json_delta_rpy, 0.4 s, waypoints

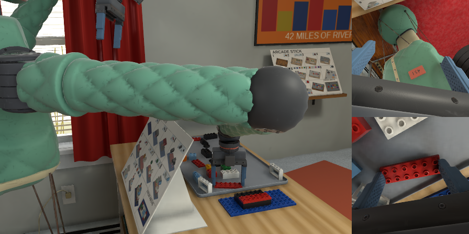R 679 -302 823, 0 0 -100, 76 -65 0, 88. L 364 -90 1310, -21 -15 -97, -72 -65 26, 110. Base. Camera -42 -1020 1336, 55 79 -27, 82 -58 -2

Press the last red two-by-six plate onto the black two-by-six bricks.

{"right": {"position": {"x": -0.5, "y": 0.2, "z": 9.9}, "rotation": {"roll": 0.2, "pitch": 0.0, "yaw": 0.5}, "grip": 0.71}, "left": {"position": {"x": 0.5, "y": -0.3, "z": -0.1}}, "base": {"forward": 0.0, "left": -0.5, "turn_left": 0.0}}
